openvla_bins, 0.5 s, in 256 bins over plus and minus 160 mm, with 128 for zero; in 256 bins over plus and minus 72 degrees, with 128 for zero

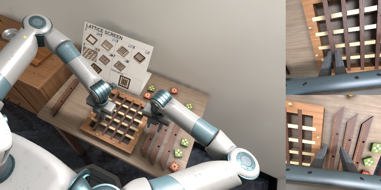R 56 163 949, -5 54 84, 90 39 -19, 43. L -211 112 972, -16 50 85, 89 44 -9, 11. Base. Camera 940, 5 -54 -84

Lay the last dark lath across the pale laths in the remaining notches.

128 131 133 128 128 128 86 128 130 130 128 128 128 0 128 128 128
